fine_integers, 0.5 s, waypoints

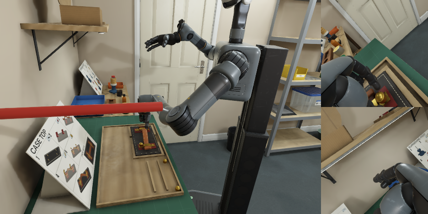R 461 -118 1329, 35 85 -40, 91 -40 -5, 96, tips 17 -13 122, 29 106 123, 6 107 125, -18 107 121. L 475 2 873, 0 1 -100, -31 95 0, 15, tips 16 -25 123, 25 -68 125, 6 -44 74, -13 -41 66. Base. Camera 218 1036 1440, 15 -91 -38, -98 -19 5
46123,-11847,132942,-18637,-11703,-11783,9600,1684,-1269,12194,2906,10595,12350,560,10699,12462,-1797,10678,12108,47494,198,87342,-4983,30997,80,1503,1649,-2453,12325,2546,-6849,12512,560,-4363,7438,-1316,-4068,6611,0,0,0

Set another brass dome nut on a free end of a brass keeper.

46107,-11841,132945,-18637,-11703,-11785,9600,1682,-1267,12195,2905,10593,12351,560,10697,12462,-1797,10676,12109,47516,202,88833,-4983,31002,87,1552,1659,-2437,12328,2517,-6844,12513,560,-4385,7370,-1336,-4083,6612,1,3,1
